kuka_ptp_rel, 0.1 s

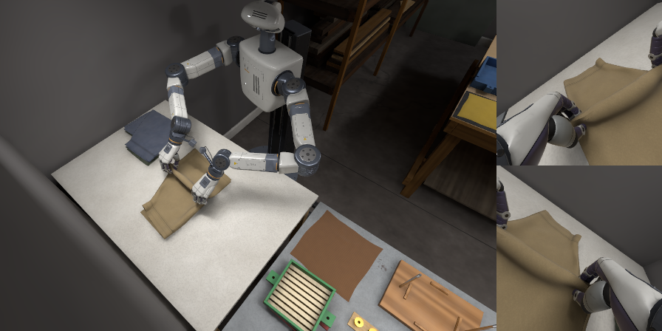R joints 83 8 -93 76 50 -65 69, 645 76 52, 1 6 -100, 99 16 2, 3, tips 16 43 122, 18 61 125, 4 60 125, -13 55 122, -28 56 110. L joints 73 59 -80 103 50 -60 65, 612 276 52, 5 -13 -99, -99 -16 -3, 3, tips 17 -42 122, 21 -61 125, 4 -59 125, -12 -55 120, -27 -57 109. Torso joints 614. Base. Camera 792 897 1061, -35 -50 -80, -81 59 -2

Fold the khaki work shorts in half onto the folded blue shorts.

R: PTP_REL {A1 0.52, A2 0.01, A3 0.04, A4 0.27, A5 0.43, A6 -0.33, A7 0.06}
R: GRIP(0.0)
L: PTP_REL {A1 0.42, A2 0.08, A3 0.28, A4 0.17, A5 0.50, A6 -0.52, A7 -0.27}
L: GRIP(0.0)
L: SET_thumb({thumb_x 0.1, thumb_y -1.2, thumb_z -0.4})
L: SET_middle({middle_x -0.5, middle_y 1.9, middle_z 0.3})
SET_torso({t1 4.4})
